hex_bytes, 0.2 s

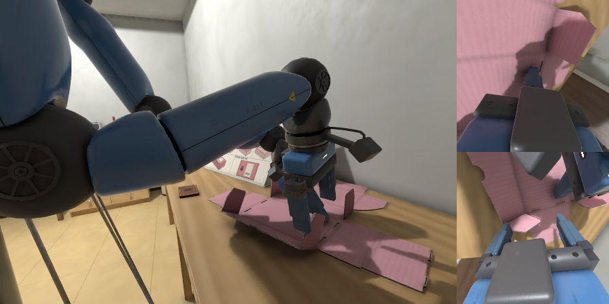R 150 180 355, 17 97 15, 73 -23 65, 94. L 201 248 442, 40 81 -43, 53 -59 -61, 0. Base. Camera 264, -1 18 98, 100 7 0

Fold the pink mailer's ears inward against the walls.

8098D17F1800800800007800800800800800800FF5800800800
